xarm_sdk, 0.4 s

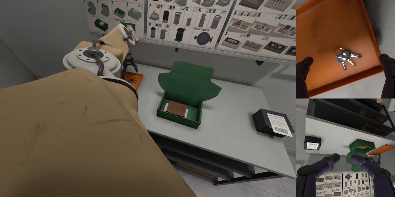R 428 -249 1087, 12 70 -70, -95 29 13, 20, tips 0 -18 146, 0 18 147. L 208 758 835, -1 0 -100, 89 45 -1, 125, tips 0 71 147, 0 -70 147. Base. Head 66 50. Camera 51 72 1387, 26 59 -77, 91 -41 0
right.set_servo_cartesian([427.6, -249.4, 1087.0, 169.8, 44.4, -114.5])
right.set_gripper_position(132)
right.move_thumb(0.0, -18.4, 145.8)
right.move_index(0.0, 17.9, 146.6)
left.set_servo_cartesian([208.1, 757.5, 834.8, -179.7, -0.1, 116.6])
left.set_gripper_position(845)
left.move_thumb(0.0, 71.5, 146.7)
left.move_index(0.0, -70.5, 147.3)
base.move(0.0, 0.0, 0.0)
head.move(65.9, 50.0)

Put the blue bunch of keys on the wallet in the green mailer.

right.set_servo_cartesian([427.7, -249.4, 1087.0, 169.8, 44.4, -114.5])
right.set_gripper_position(135)
right.move_thumb(0.0, -18.6, 145.9)
right.move_index(0.0, 18.2, 146.8)
left.set_servo_cartesian([210.2, 754.5, 833.4, -179.9, -0.2, 123.0])
left.set_gripper_position(781)
left.move_thumb(0.0, 66.7, 146.1)
left.move_index(0.0, -65.1, 146.3)
